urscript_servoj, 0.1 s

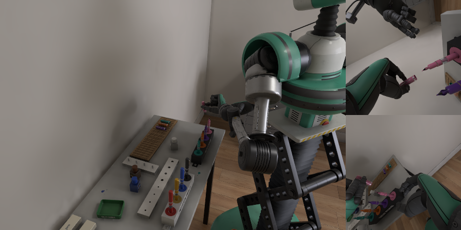R joints 67 34 -120 101 120 15 41, 332 93 104, -29 91 -29, 90 16 -39, 27, tips 15 26 124, 24 68 125, 6 67 125, -10 40 66, -22 39 60. L joints -44 26 -11 134 -69 -19 2, 355 217 184, 83 50 -25, -53 85 -4, 4, tips 15 -32 125, 16 -58 126, 7 -45 63, -10 -42 56, -22 -41 51. Torso joints 354. Base. Camera -600 816 840, 77 -35 -54, -41 -91 0
servoj([1.1617, 0.5893, -2.0991, 1.7684, 2.1007, 0.2659, 0.7198]) # right
rq_move(184) # right
set_thumb([0.015, 0.026, 0.124]) # right
set_index([0.024, 0.068, 0.125]) # right
set_middle([0.006, 0.067, 0.125]) # right
set_ring([-0.010, 0.040, 0.066]) # right
set_little([-0.022, 0.039, 0.060]) # right
servoj([-0.7699, 0.4479, -0.1904, 2.3338, -1.2030, -0.3322, 0.0268]) # left
rq_move(244) # left
set_thumb([0.015, -0.032, 0.125]) # left
set_index([0.016, -0.058, 0.126]) # left
set_middle([0.007, -0.045, 0.063]) # left
set_ring([-0.010, -0.042, 0.056]) # left
set_little([-0.022, -0.041, 0.051]) # left
set_torso([0.354])
set_base([0.000, 0.000, 0.0000])

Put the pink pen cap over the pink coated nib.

servoj([1.1635, 0.5881, -2.1010, 1.7688, 2.1047, 0.2676, 0.7180]) # right
rq_move(183) # right
set_thumb([0.015, 0.025, 0.124]) # right
set_little([-0.022, 0.040, 0.059]) # right
servoj([-0.8206, 0.3992, -0.2050, 2.2926, -1.7149, -0.3179, 0.3975]) # left
rq_move(255) # left
set_thumb([0.016, -0.042, 0.122]) # left
set_index([0.017, -0.049, 0.123]) # left
set_middle([0.007, -0.045, 0.062]) # left
set_little([-0.021, -0.041, 0.052]) # left
set_base([0.000, 0.000, 0.0002])
